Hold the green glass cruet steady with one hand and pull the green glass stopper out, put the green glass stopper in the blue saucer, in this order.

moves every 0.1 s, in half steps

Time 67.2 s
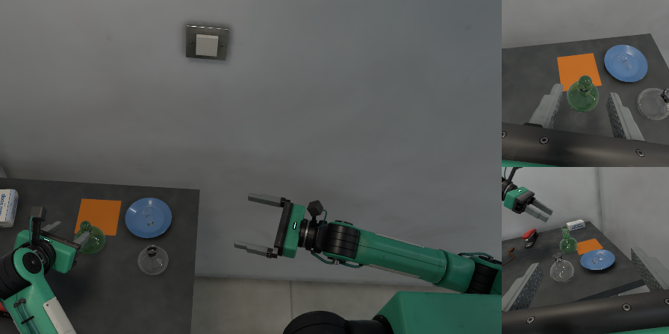C555 R529748388404511525525496597110e672763363 L437758377519567572595506469055e483755272

Re500476480 L502498499e513472498
Re500474482 Le512472501
Re499472485 Le512472501
Re499472485 Le512472501
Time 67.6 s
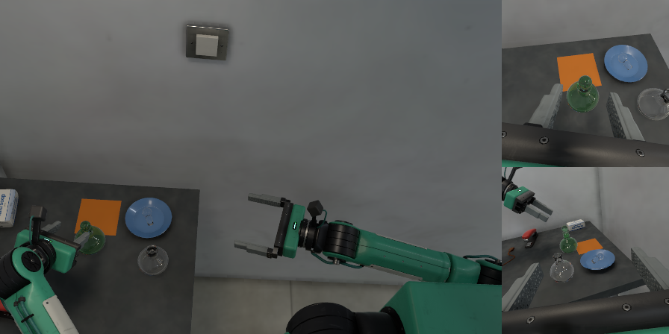C555 R529748388404511525525496597110e673758359 L437758377519567572595505469055e486749272

R503498496e499472485 L501496497e512470501
Re498470486 L501496497e510470502
Re498472487 Le510474502
Re498476492 L502496499e508478503
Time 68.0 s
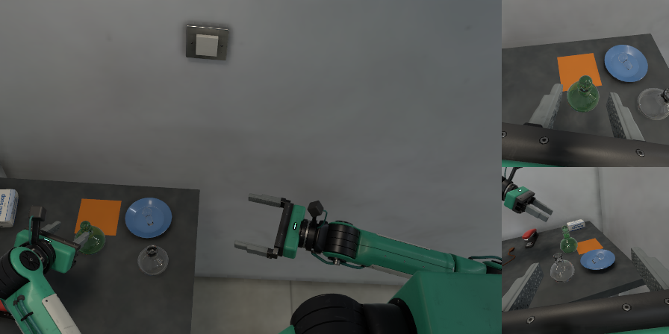C555 R529748388404511525525496597110e673752355 L437758377519567572595505469055e488742272

Re497480495 Le506482504
R501496497e496484495 Le504486503
Re496488497
L501496497
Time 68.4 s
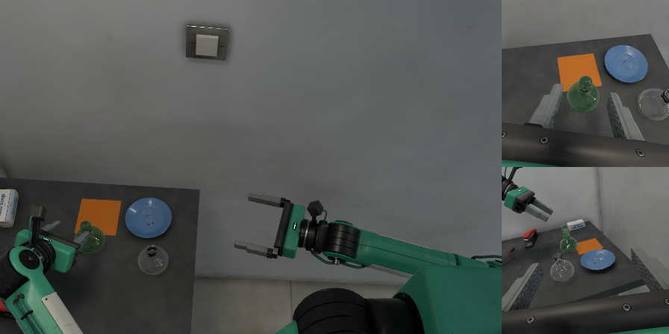C555 R528748388404511525525496597110e673749354 L437758377519567572595505469055e489739272

hold
hold
hold
L507522510501498497500
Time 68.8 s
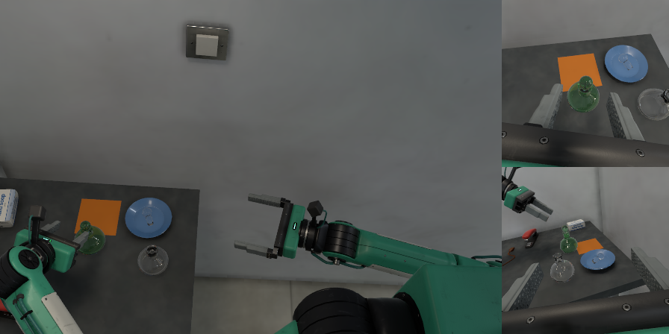C555 R528748388404511525525496597110e673749354 L437758377519567572595505470055e489739272

L511550523503496496500
L514566533502494495500
L514568538502494495500
L514554533502496495500
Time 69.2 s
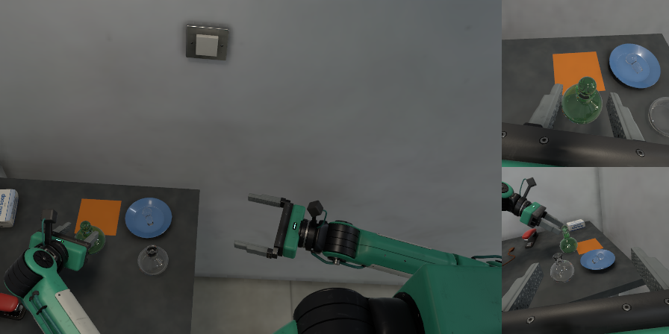C555 R528748388404511525525496597110e673749354 L440773385520565574596501473055e493744277

L510536526500498496495
L508520516
L504508509500498500500
L504500503
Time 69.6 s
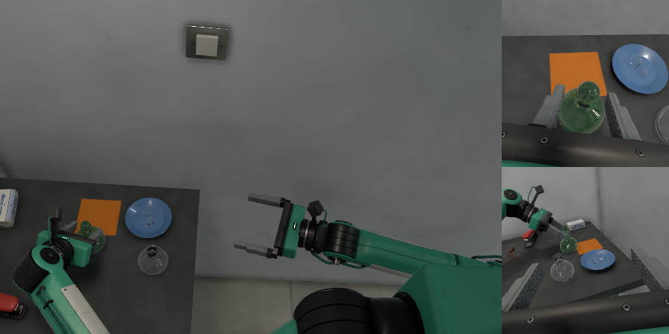C555 R528748388404511525525496597110e673749354 L441778388520564574597500474050e494746281

L503498501500500500460
L503498501500500500460
L503498501501500502471
hold
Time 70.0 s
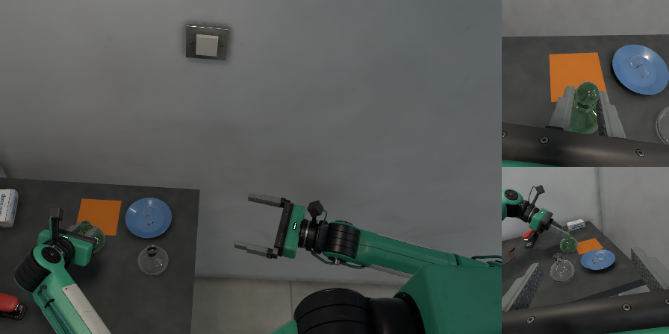C555 R529748388404511525525496597110e673749354 L441778389520564574597501474027e494746282

hold
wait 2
L504482498500502500500
L504466498500504500500
L510444498500506500500
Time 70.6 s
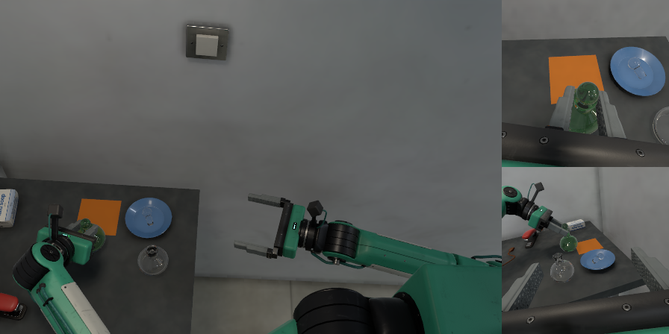C555 R528748388404511525525496597110e673749354 L441775389521565574596500473027e493745281

L521430499500508500500
L543420502500510500500
L569422505500512500500
L588434509500512500500
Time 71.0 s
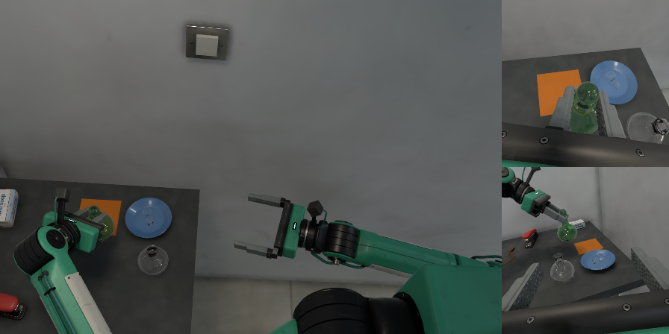C555 R528748388404511525525496597110e673749354 L450759390525565572594500466027e491742279

L600448510502514499500
L606460509501514497500
L611470509501514497500e513504494
L613476509502512499500
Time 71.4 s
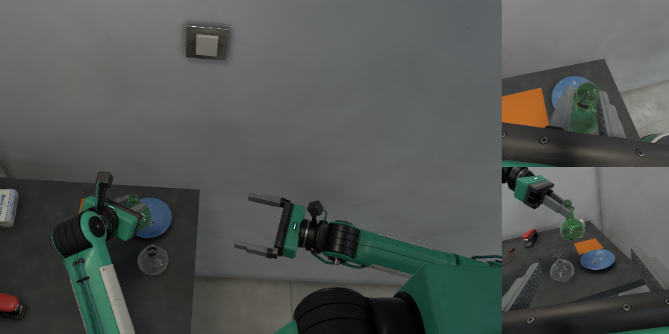C555 R528748388404511525525496597110e673748354 L472750393533565569590500457027e493744277

L613480509500512500500
L613484509500514500500
L612486507502514499500
L601490503501512497500
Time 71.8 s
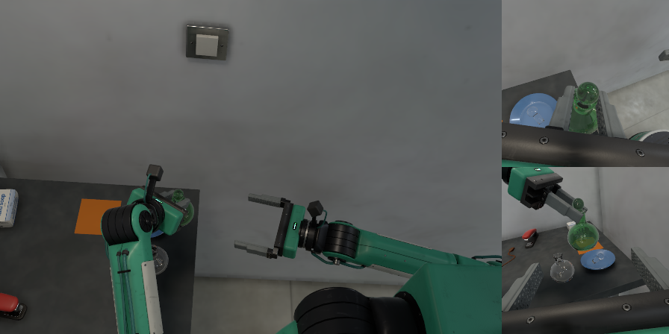C555 R528748388404511525525496597110e673748354 L496747396539565566586500449027e497746277

L589492502501510497500
L573494501502508499500
L561496498502506499500
L544496495502506499500
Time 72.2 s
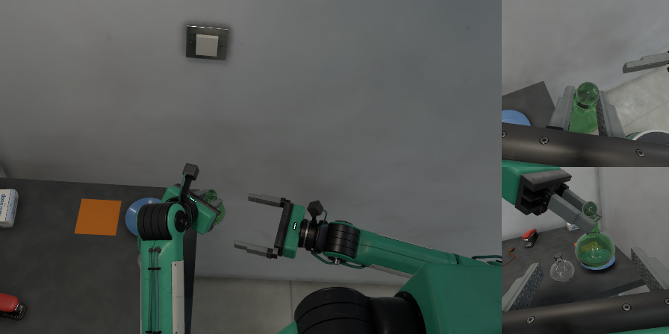C555 R528748388404511525525496597110e673748354 L512747397543564564583500444027e500749278

L532496494
L518498496500502500500
hold
hold
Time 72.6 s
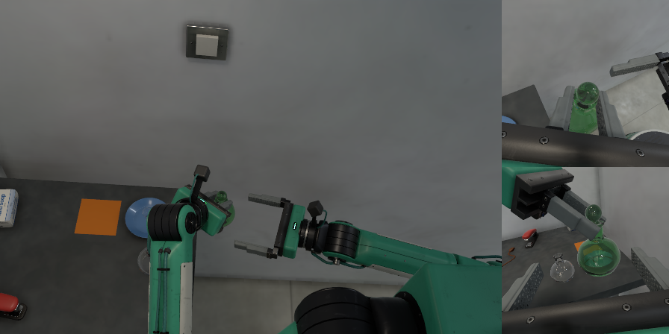C555 R528748388404511525525496597110e673748354 L517747396544564563582500442027e501749278

L501496497
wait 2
L503496496
L505494496
hold
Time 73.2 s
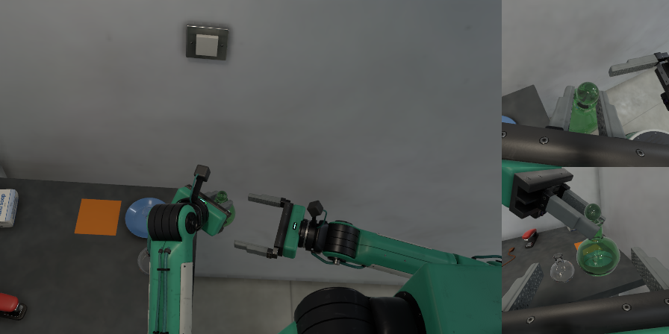C555 R528748388404511525525496597110e673748354 L517746396544564563582500442027e501749278

hold
hold
R476512520497498504500e469494506
R450526539496498506500e440486513
R441526539496500506500
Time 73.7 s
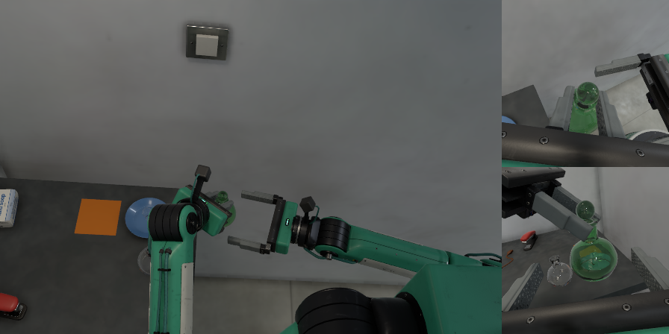C555 R523751392403509524524498597110e666747355 L517746396544564563582500443027e501749278

R449520524498502505486
R468510511
R486504502500500500460
R496500500500500500460
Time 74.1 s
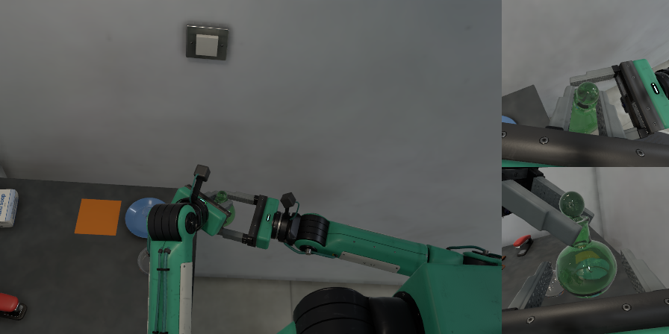C555 R515755396403507524524500597075e658744357 L517746396544564563582500442027e501749278

R497498499500500500460
R499498498500500500490
R499498498500500500490
R501498497500500500490
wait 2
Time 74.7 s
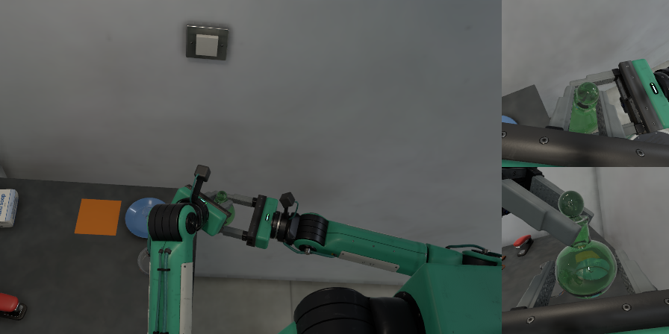C555 R514755396403507524524500597072e658743357 L517746396544564563582500443027e501749278

hold
L504496498499500498515
L504496498499500498514
L503494496
L501494497
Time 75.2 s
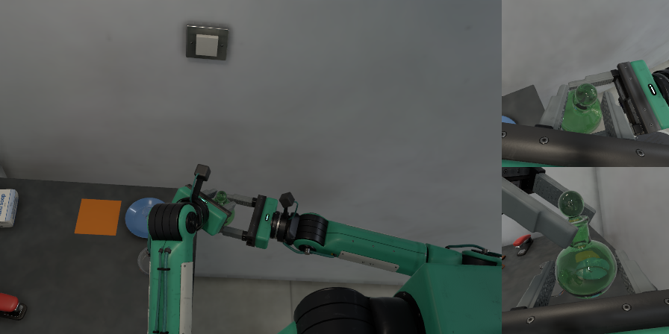C555 R514755396403507524524500597072e657743357 L517746396544564563582500443041e501749278

L501486497
L503478496
L502476495
L500480496
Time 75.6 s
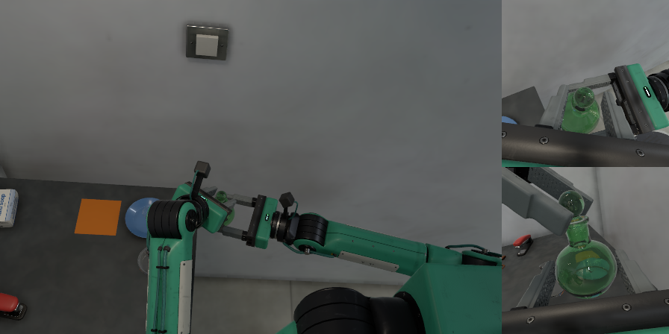C555 R514755396403507524524500597072e657743357 L517742396544564563582499443041e500749279

L501486497
L502492499501500502460
L502494499
hold
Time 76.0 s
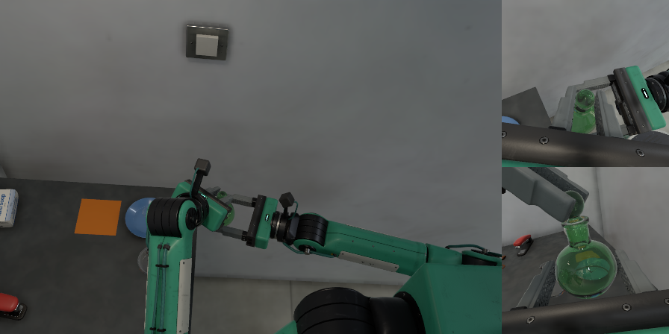C555 R514755396403507524524500597072e657743357 L517741396544564563582500443023e499748279

hold
L503490496
L503484496
L501476497
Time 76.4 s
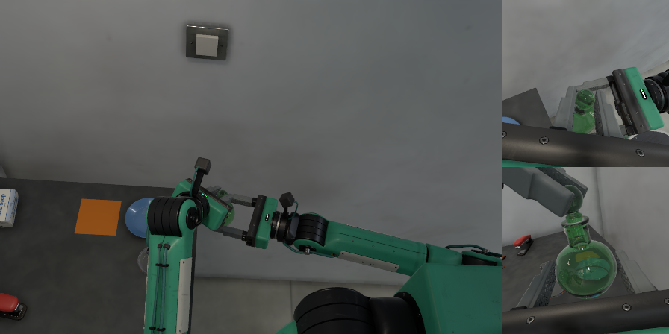C555 R514755396403507524524500597072e657743357 L517739396544564563582500443022e498748280

L501470497
L503466496
L503468496
L504478498
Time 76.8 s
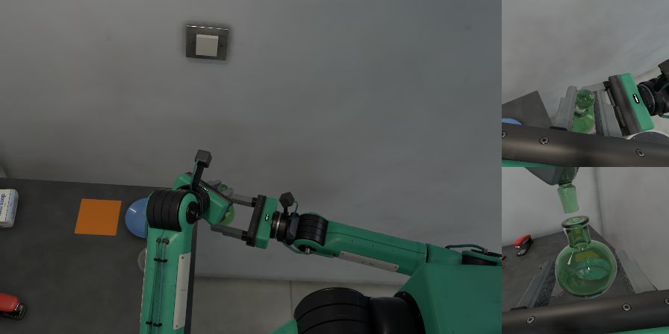C555 R514755396403507524524500597072e657743357 L516733395544564563582500443022e495746283

hold
hold
hold
L480496500
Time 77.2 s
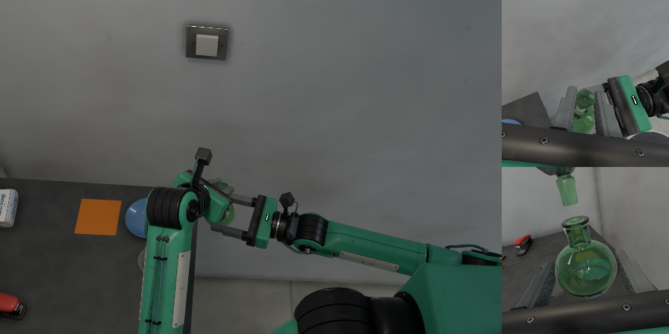C555 R514755396403507524524500597072e657743357 L516732396544564563582500443022e495746283

L453494504500502500500
L426496508
L408504512
L402516513
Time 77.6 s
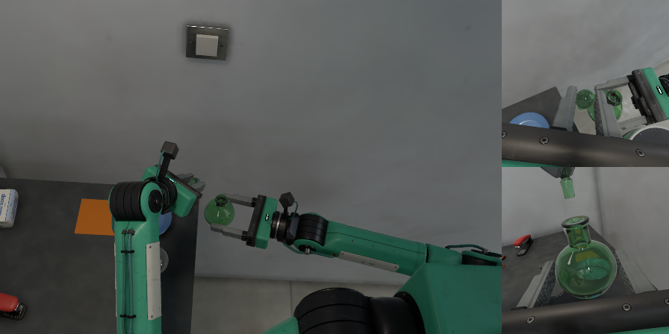C555 R514755396403507524524500597072e657743357 L499733398545564562581500442022e491743284

L404526512501502502500
L410540512
L417552511
L427566510498500501500
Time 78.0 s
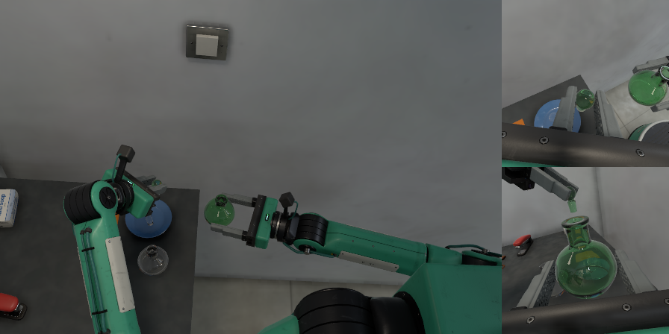C555 R514755396403507524524500597072e657743357 L479743400546564562580500440022e488741286

L437576508498502501500
L450586506
L462590505501500502500
L475586503
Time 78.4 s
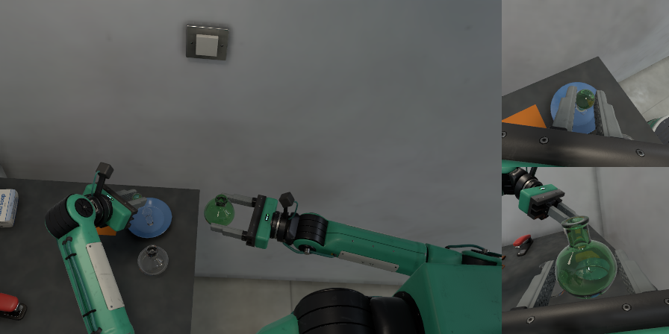C555 R514755396403507524524500597072e658743357 L469763402547564561579499439022e489742289

L485576501
L493562499499500503500
L497552499
L499538498
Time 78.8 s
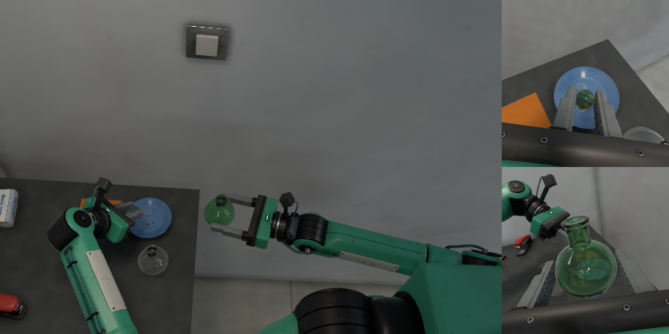C555 R514755396403507524524500597072e658743357 L467776402547564560579500439022e491744291

L501526497500502500500
L501512497
hold
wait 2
L504498500
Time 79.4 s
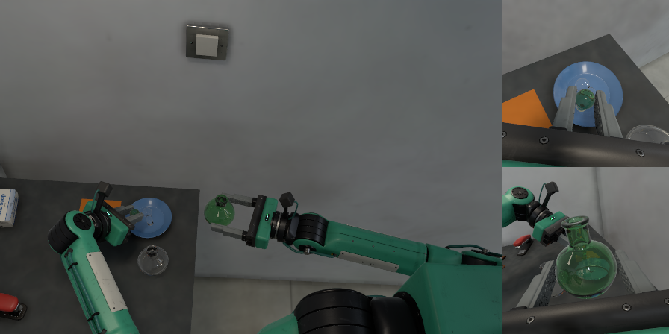C555 R514755396403507524524500597072e658743357 L467779402548564560579500438022e492745292

L506500504
L507502506
L507504506
L506504504
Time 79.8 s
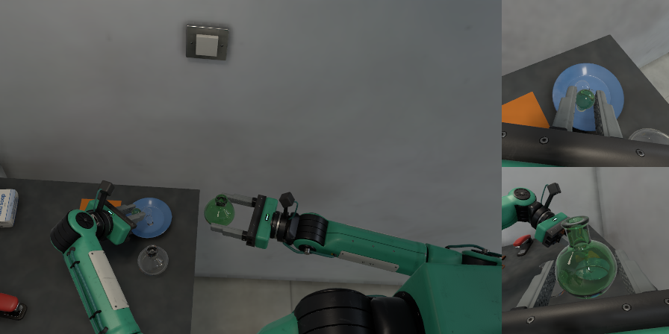C555 R514755396403507524524500597072e658743357 L468780403548564560578499438022e492745293

L506504504
L504506505
L504508503
L504506500
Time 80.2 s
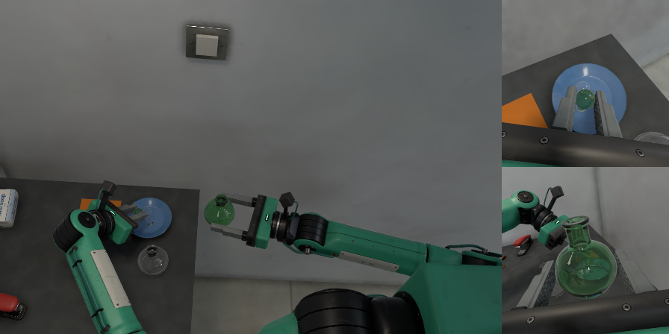C555 R514755396403507524524500597072e658743357 L469782404548564560578499438022e493746294

L504506500
L502508499
L502508499
L502508499
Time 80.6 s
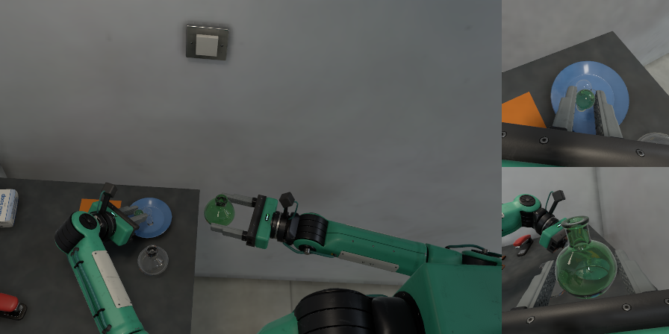C555 R514755396403507524524500597072e658743357 L469785405548564560578499438022e494746294

L502506499
L501504497
L501502497
L501502497
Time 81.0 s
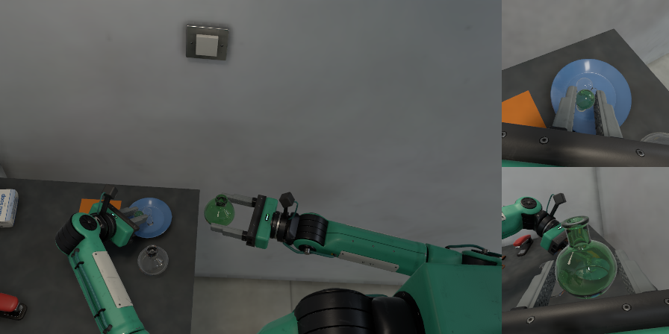C555 R514755396403507524524500597072e658743357 L469786405548564560578500438022e494747295

L501506497
L502498499
hold
hold
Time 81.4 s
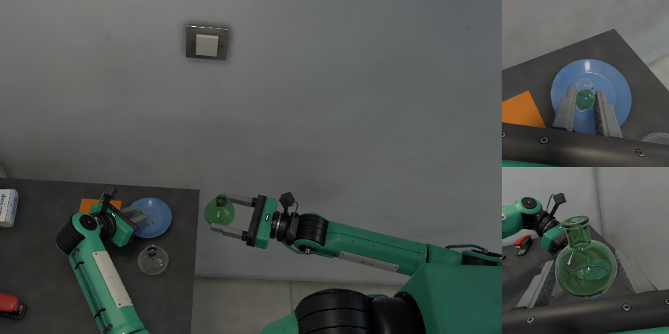C555 R514755396403507524524500597072e657743357 L469786405548564560578499438022e494747295

hold
hold
hold
L503496496500500500520
hold
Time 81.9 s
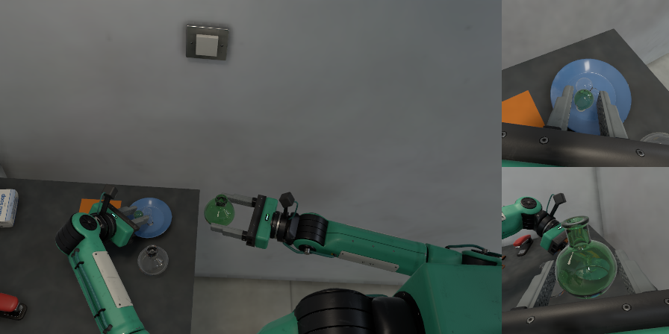C555 R514755396403507524524500597072e657743357 L469786405548564560578499438041e494747295

L501496497
hold
hold
L501494497
L500488496
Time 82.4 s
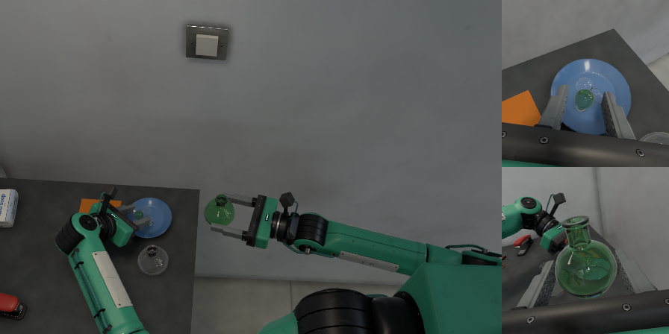C555 R514755396403507524524500597072e658743357 L469786405548564560578499438042e494746295

L498478492
L497464488501498502513
L497446484
L500426482
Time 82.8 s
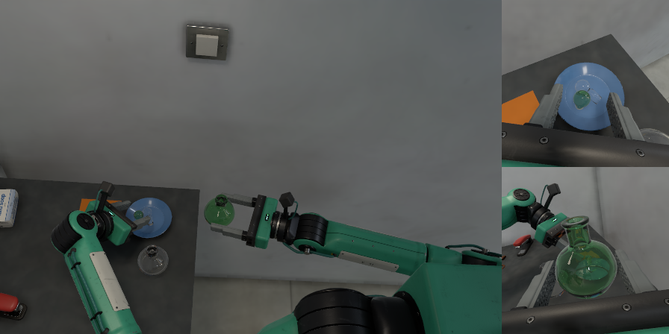C555 R514755396403507524524500597072e658743357 L468779403547565561579500439055e492745291

L508408479
L519400475501498497500
L533400471
L546406471
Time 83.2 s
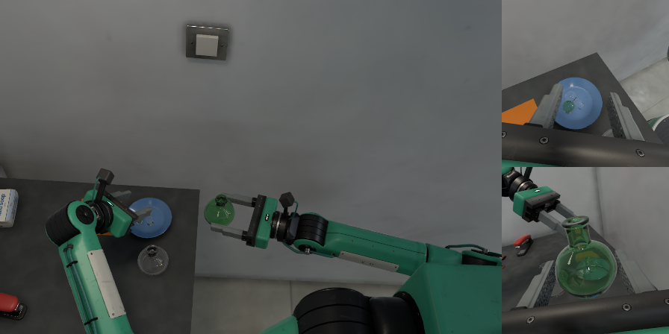C555 R514755396403507524524500597072e658743357 L471758398546564561580500440055e490742285

L559412470500500500500
L570422467
L580434464502498499500
L587446465
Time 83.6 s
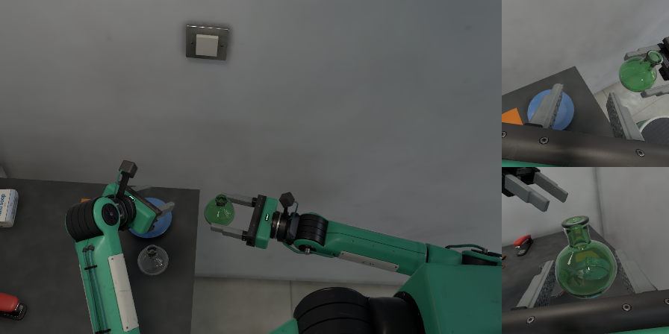C555 R514755396403507524524500597072e658743357 L485741391545564562581500441055e491742278

L595460468
L597478476499500498500
L591498490
L577514503
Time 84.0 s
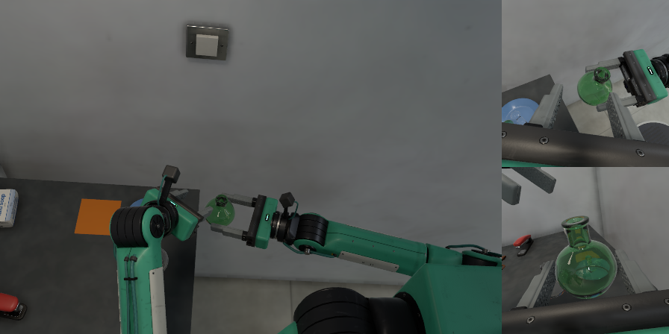C555 R514755396403507524524500597072e657743357 L505737387544564562582500442055e497745273

L558526519502500499500
L543530526
L530528526
L521522521500498500495
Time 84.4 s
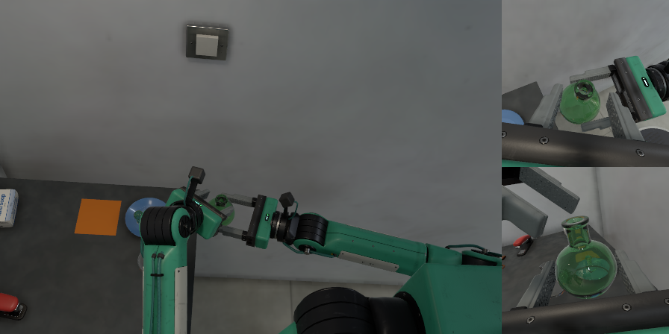C555 R514755396403507524524500597072e657743357 L515743393544564563582500442055e501748276

L515516517
L511510510
L506504504
L504500500500500500460
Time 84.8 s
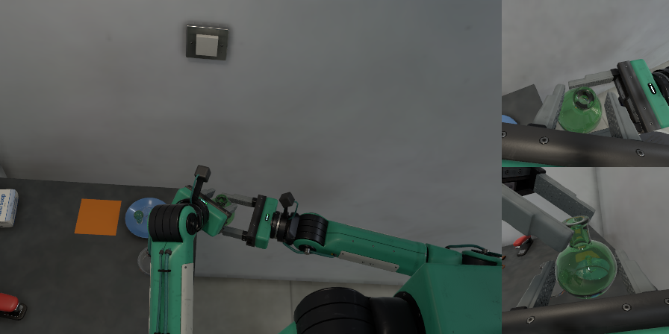C555 R514755396403507524524500597072e657743357 L517746396544564563582500443050e502750278

L502500499500500500460
L502500499500500500471
hold
hold
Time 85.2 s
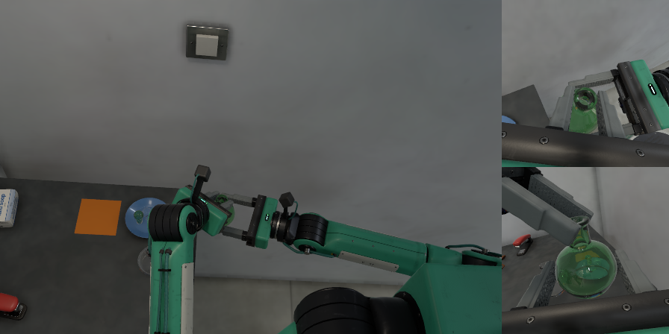C555 R514755396403507524524500597072e657743357 L517746396544564563582500443027e502750278

R503496496500500500538
L501498497
R505498497 L499498498
R510498498 L497496499
